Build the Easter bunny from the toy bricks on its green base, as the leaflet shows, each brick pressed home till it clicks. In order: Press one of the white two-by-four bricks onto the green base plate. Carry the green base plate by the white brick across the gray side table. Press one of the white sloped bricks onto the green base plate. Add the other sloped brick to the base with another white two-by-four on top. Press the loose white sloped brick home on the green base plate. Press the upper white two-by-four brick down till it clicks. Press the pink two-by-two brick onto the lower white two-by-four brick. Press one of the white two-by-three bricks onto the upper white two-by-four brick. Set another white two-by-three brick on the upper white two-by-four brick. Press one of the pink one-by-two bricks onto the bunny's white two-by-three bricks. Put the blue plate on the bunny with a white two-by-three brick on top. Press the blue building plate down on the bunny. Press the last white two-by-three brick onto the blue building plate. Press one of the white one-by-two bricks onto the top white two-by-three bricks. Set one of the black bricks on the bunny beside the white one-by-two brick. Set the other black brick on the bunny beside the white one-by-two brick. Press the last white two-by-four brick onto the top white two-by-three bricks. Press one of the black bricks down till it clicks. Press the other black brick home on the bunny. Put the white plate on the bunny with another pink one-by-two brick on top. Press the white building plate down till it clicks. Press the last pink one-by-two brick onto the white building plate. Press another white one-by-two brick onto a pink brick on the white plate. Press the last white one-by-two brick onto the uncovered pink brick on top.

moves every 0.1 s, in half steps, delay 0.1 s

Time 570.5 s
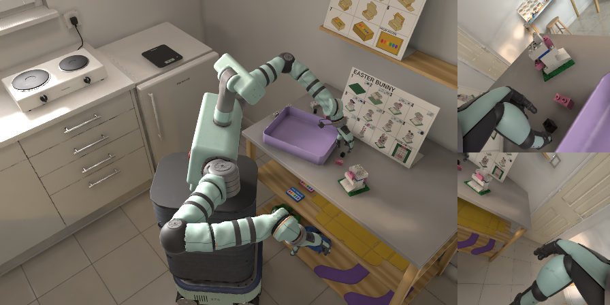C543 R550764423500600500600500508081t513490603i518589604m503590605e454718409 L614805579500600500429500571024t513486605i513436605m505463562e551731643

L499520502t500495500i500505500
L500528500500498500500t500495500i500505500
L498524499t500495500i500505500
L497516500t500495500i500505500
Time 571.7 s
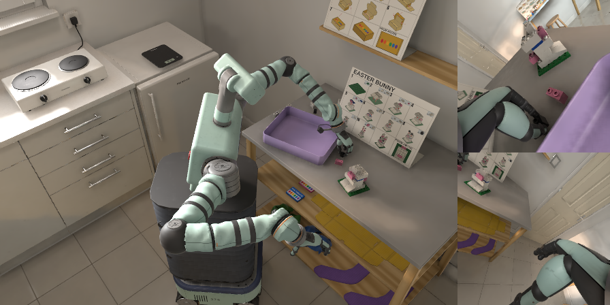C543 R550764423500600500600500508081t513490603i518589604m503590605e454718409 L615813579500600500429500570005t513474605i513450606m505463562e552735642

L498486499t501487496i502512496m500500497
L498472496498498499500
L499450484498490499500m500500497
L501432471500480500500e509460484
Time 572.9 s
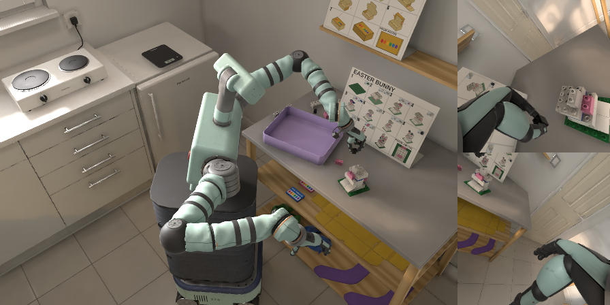C543 R550764423500600500600500508081t513490603i518589604m503590605e454718409 L617780549499600500401499511005t513473604i513450606m505462553e563716618

L505508415500444500500
L504516434500456497500
L501514461500472497500
L499512484500486500500
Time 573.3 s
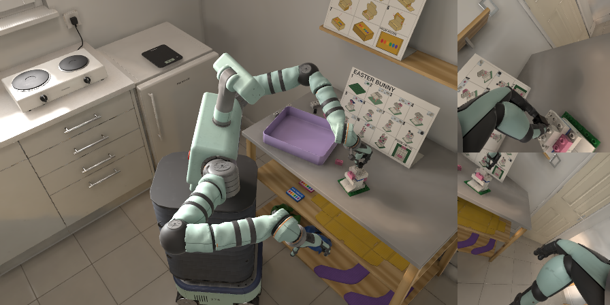C543 R550765423500600500600500508081t513490603i518589604m503590605e454717409 L618781530500600500405500470005t513473604i513450606m505462553e567714589

hold
L497500500498500499500
hold
hold
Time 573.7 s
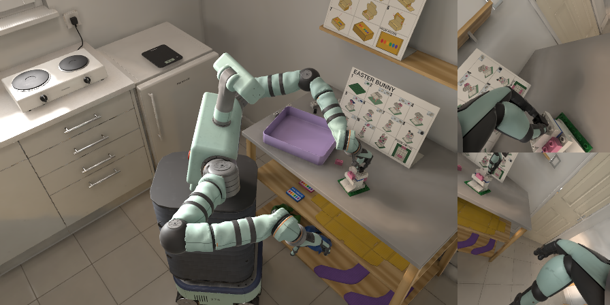C543 R550764423500600500600500508081t513490603i518589604m503590605e454717409 L618783528500600500407500464005t513473604i513450606m505462553e567715585

L498506503501498498500
L495514504502498497500t502488496
L495518504502498497500
L496522505
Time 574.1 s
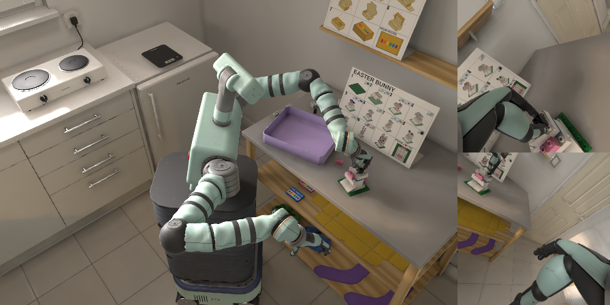C543 R550764423500600500600500508081t513490603i518589604m503590605e454717409 L618785528501600500407501463005t513473604i513450606m505462553e567715584

L496518505
L498510503
hold
hold
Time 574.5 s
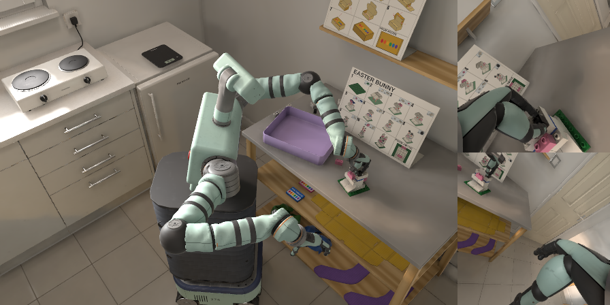C543 R550764423500600500600500508081t513490603i518589604m503590605e454717409 L618789528502600501407502463005t513473604i513450606m505462553e567718583

L498496503499502502500
L496492505497504500500
hold
L498496503
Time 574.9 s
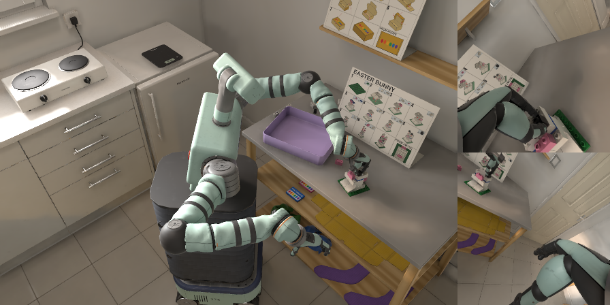C543 R550764423500600500600500508081t513490603i518589604m503590605e454717409 L617789528502600500407502464005t513473604i513450606m505462553e567717585

L499500502
L499504502
hold
hold
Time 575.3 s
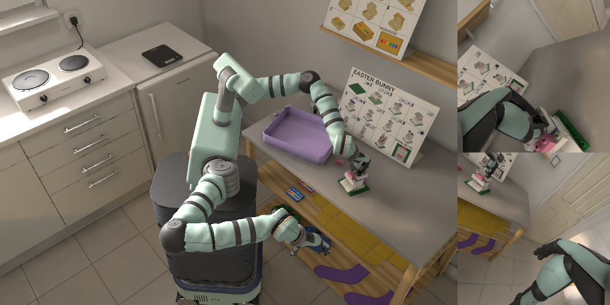C543 R550764423500600500600500508081t513490603i518589604m503590605e454717409 L617789528502600500407502464005t513473604i513450606m505462553e567718585

L498502503
hold
hold
L499498502
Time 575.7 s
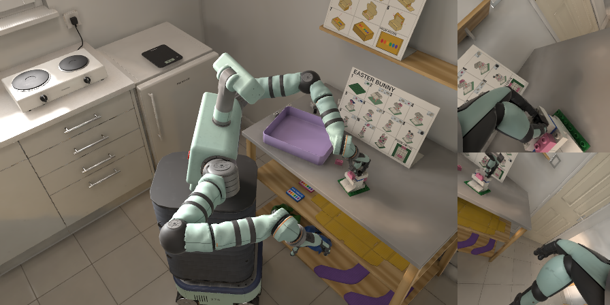C543 R550764423500600500600500508081t513490603i518589604m503590605e454717409 L617790528502600500407502464005t513473604i513450606m505462553e567718585

L499494502
hold
hold
hold
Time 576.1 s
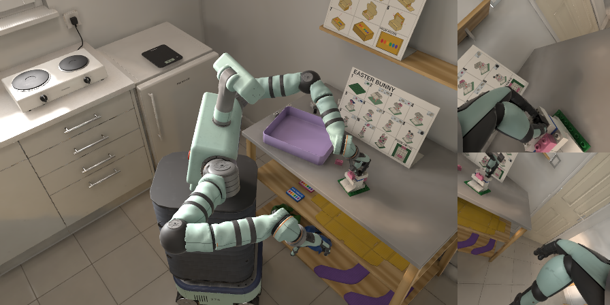C543 R550764423500600500600500508081t513490603i518589604m503590605e454717409 L618789528502600500407502464005t513473604i513450606m505462553e567718585

hold
hold
L496496505
hold
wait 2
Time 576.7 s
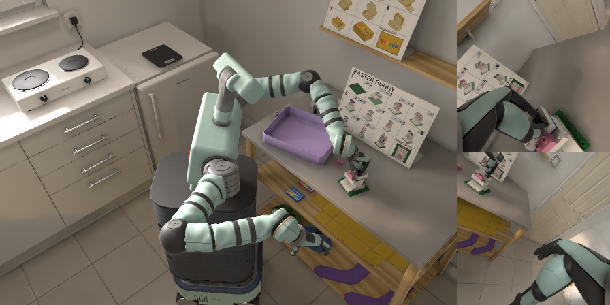C543 R550764423500600500600500508081t513490603i518589604m503590605e454717409 L617789529502600500407502464005t513473604i513450606m505462553e567717585

L499498502499500502500
L500500503500500503500
L499500504500500503500
L498502503
hold
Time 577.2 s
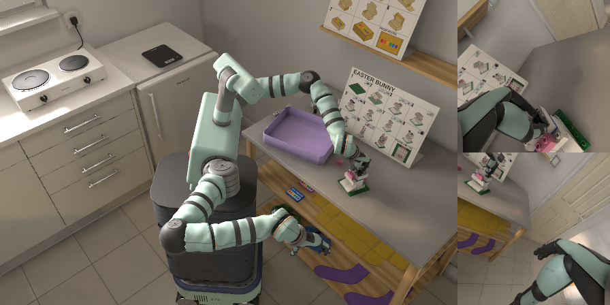C543 R550764423500600500600500508081t513490603i518589604m503590605e454717409 L617789529500600500407500464005t513473604i513450606m505462553e567718585

hold
L499496502
L499492502502500501500
hold
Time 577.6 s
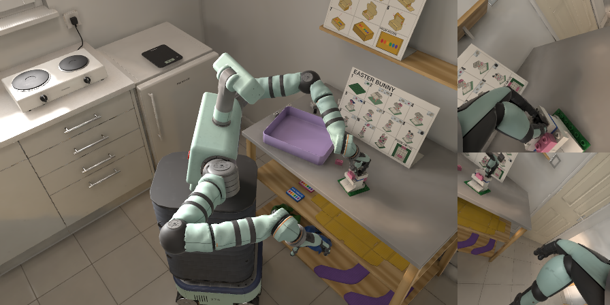C543 R550764423500600500600500508081t513490603i518589604m503590605e454717409 L618789529500600500407500464005t513473604i513450606m505462553e567718585

L497496500
L496500502
L496502502
hold
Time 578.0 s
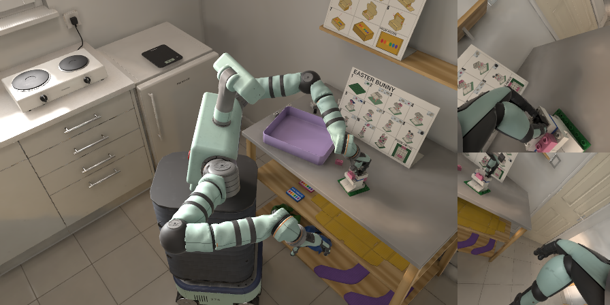C543 R550764423500600500600500508081t513490603i518589604m503590605e454717409 L617789529499600501407500464005t513473604i513450606m505462553e567718585

L499500502
hold
hold
L499496502500502500500
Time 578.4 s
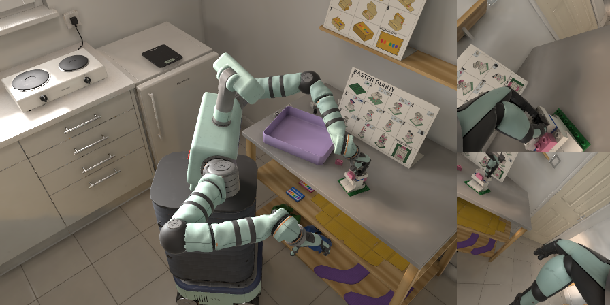C543 R550764423500600500600500508081t513490603i518589604m503590605e454717409 L617789529500600501407500464005t513473604i513450606m505462553e567718585

L499492502
hold
L499496502501500498500
L496500502
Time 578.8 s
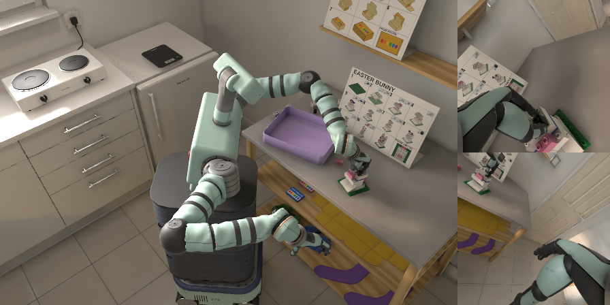C543 R550764423500600500600500508081t513490603i518589604m503590605e454717409 L618789529499600501406500465005t513473604i513450606m505462553e567718585

L496502502
hold
L499500502
hold
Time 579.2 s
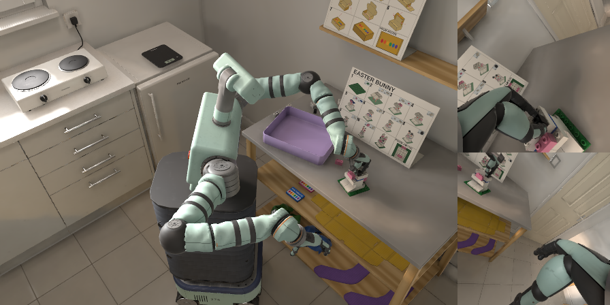C543 R550764423500600500600500508081t513490603i518589604m503590605e454717409 L617789529500600502406501465005t513473604i513450606m505462553e567718584

hold
L499496502498500499500
L498492503497502498500
hold
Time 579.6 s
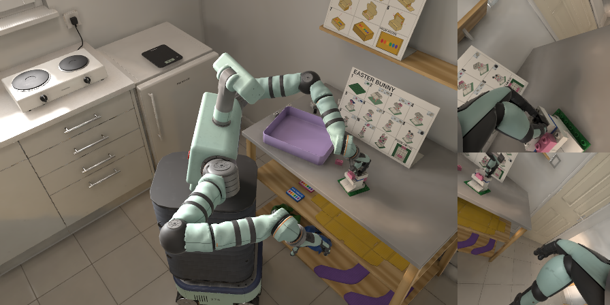C543 R550764423500600500600500508081t513490603i518589604m503590605e454717409 L617789528500600501406501465005t513473604i513450606m505462553e567718584

L498496503
L499500502
L499502502
hold
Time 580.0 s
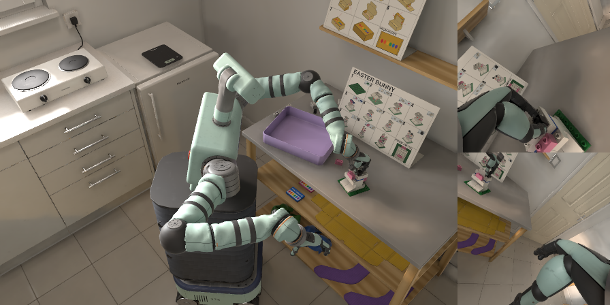C543 R550764423500600500600500508081t513490603i518589604m503590605e454717409 L617789529501600500406501466005t513473604i513450606m505462553e567718585

hold
L499500502
L499502502
hold
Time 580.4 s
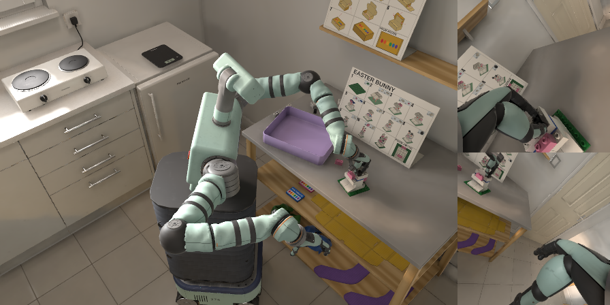C543 R550764423500600500600500508081t513490603i518589604m503590605e454717409 L618789528501600500406501466005t513473604i513450606m505462553e568718585

hold
L498498503
L498494503
L498494503
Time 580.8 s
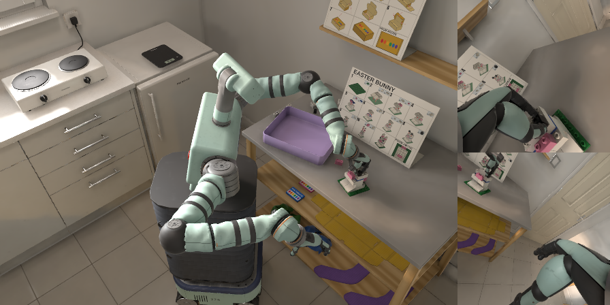C543 R550764423500600500600500508081t513490603i518589604m503590605e454717409 L617789529501600500406501466005t513473604i513450606m505462553e568718585

hold
hold
hold
L499500502499498502500
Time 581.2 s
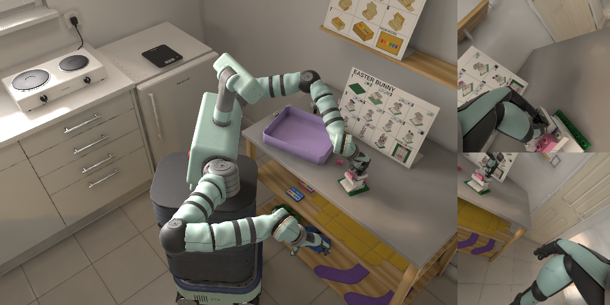C543 R550764423500600500600500508081t513490603i518589604m503590605e454717409 L617789529501600500406501466005t513473604i513450606m505462553e567718586

L499502502
L499502502499500502500
hold
hold
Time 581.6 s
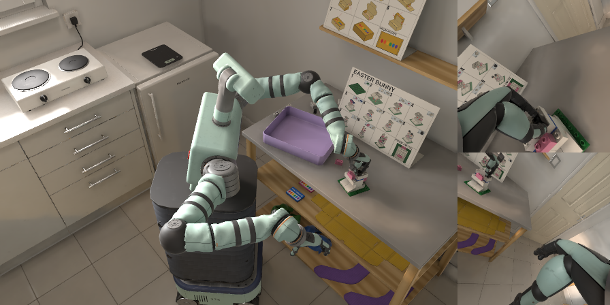C543 R550764423500600500600500508081t513490603i518589604m503590605e454717409 L617790529500600500406500465005t513473604i513450606m505462553e568718585

L499496502
L499492502501502498500
hold
L496496502
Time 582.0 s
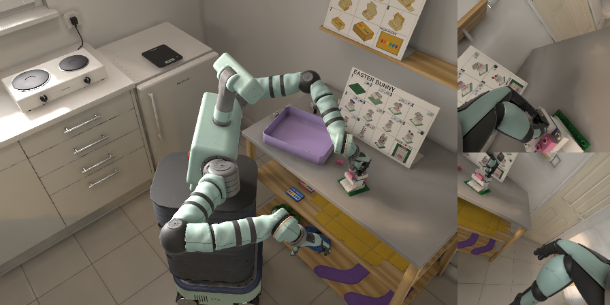C543 R550764423500600500600500508081t513490603i518589604m503590605e454717409 L618789529500600500406500466005t513473604i513450606m505462553e568718585

L496500502
L498502503
hold
L499500502
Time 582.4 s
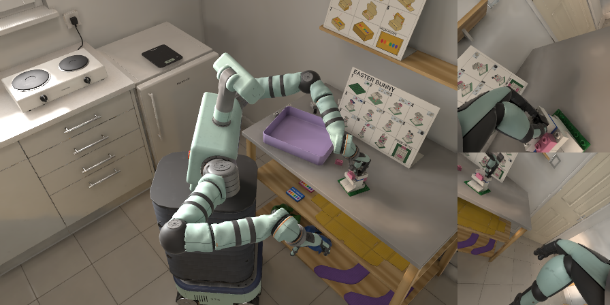C543 R550764423500600500600500508081t513490603i518589604m503590605e454717409 L617789529501600500406501466005t513473604i513450606m505462553e568718585

hold
hold
L499496502
L499492502501500498500t501489497
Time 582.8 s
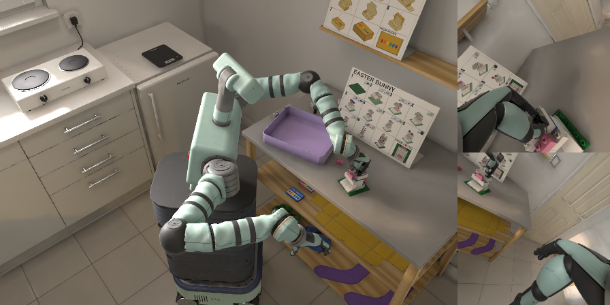C543 R550764423500600500600500508081t513490603i518589604m503590605e454717409 L617789529500600500406501466005t513473604i513450606m505462553e568718585

hold
L498496503
L498500503
L498502503
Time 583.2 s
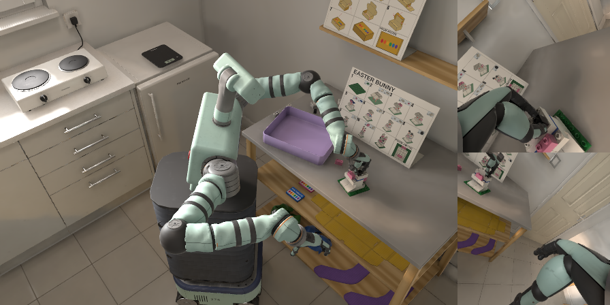C543 R550764423500600500600500508081t513490603i518589604m503590605e454717409 L618789529501600501406501466005t513473604i513450606m505462553e567718585

L499502502
hold
hold
L498496503499500502500
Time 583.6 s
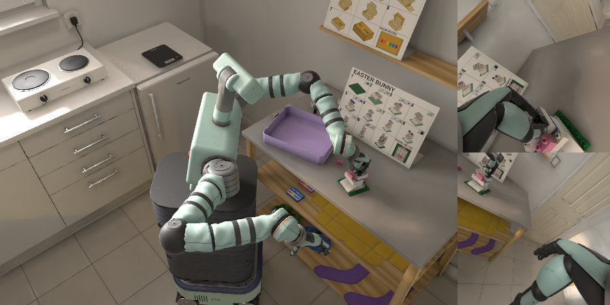C543 R550764423500600500600500508081t513490603i518589604m503590605e454717409 L618789529501600501406501466005t513473605i513450605m505462553e568718585

L498492503496498502500
hold
L499496502500500500500
L497500500
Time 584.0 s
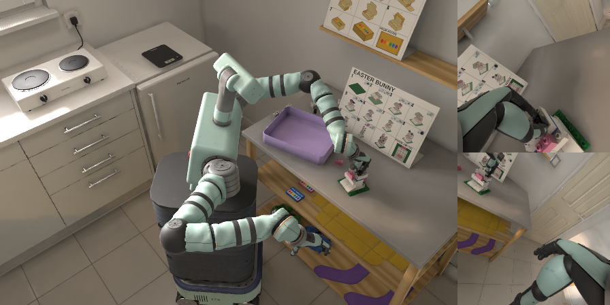C543 R550764423500600500600500508081t513490603i518589604m503590605e454717409 L618789529500600499406500465005t513473605i513450605m505462553e568718586

L496502502
L498502503
hold
hold
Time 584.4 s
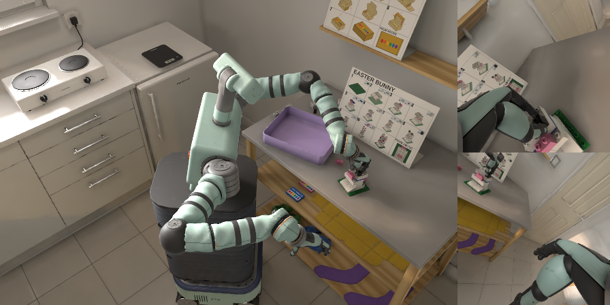C543 R550764423500600500600500508081t513490603i518589604m503590605e454717409 L617789529500600500406500466005t513473605i513450605m505462553e568718586

hold
L499502502
hold
hold
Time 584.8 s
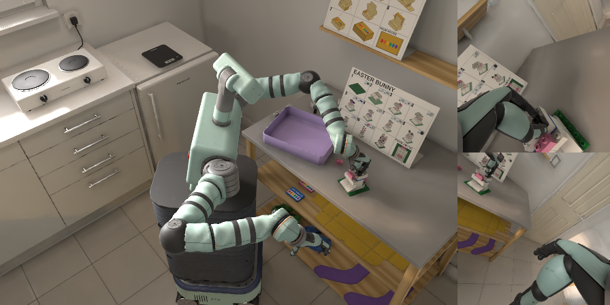C543 R550764423500600500600500508081t513490603i518589604m503590605e454717409 L618790529500600500406500466005t513474605i513450605m505462553e568718585

L498498503
L498494503
L498494503
hold
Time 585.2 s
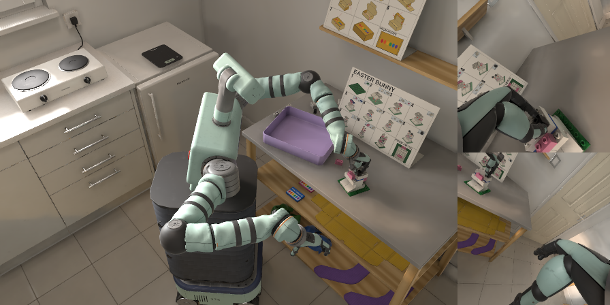C543 R550764423500600500600500508081t513490603i518589604m503590605e455717409 L618789529500600500406500466005t513474605i513450605m505462553e568718586

hold
L499498502499498504500
L500500500499498509500
L500500500498498506500
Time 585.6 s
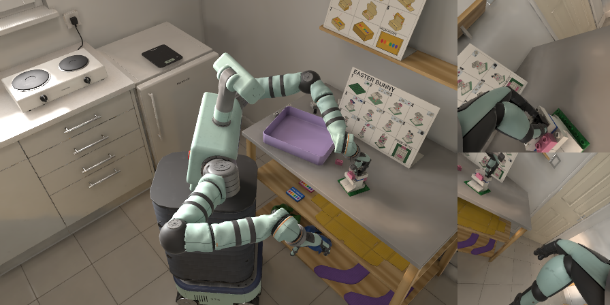C543 R550764423500600500600500508081t513490603i518589604m503590605e454717409 L617789529498600499406498465005t513474605i513450605m505462553e568718586

L500502503
L498502503499500502500
hold
hold
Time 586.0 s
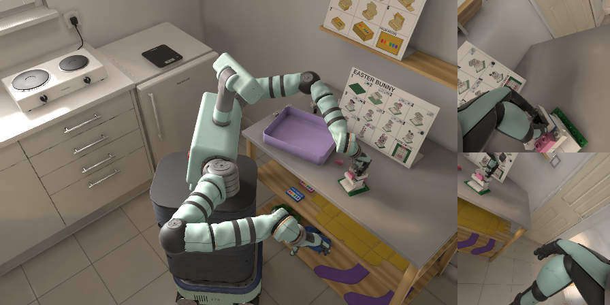C543 R550764423500600500600500508081t513490603i518589604m503590605e454717409 L617790529495600499407495464005t513474605i513451605m505462553e568719585

L500496503501502498500
L500492503
L499494502501502498500
hold
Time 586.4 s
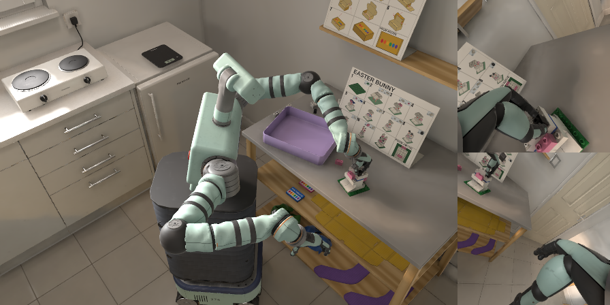C543 R550764423500600500600500508081t513490603i518589604m503590605e454717409 L618789529496600499406496465005t513474605i513451605m505462553e568719586

L498500503
L498502503
hold
hold
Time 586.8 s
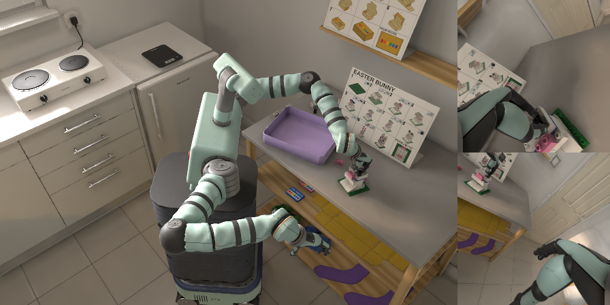C543 R550764423500600500600500508081t513490603i518589604m503590605e454717409 L618790529496600500406496465005t513474605i513451605m505462553e568719586

L496502502
L496504502
L499502502
L499500502
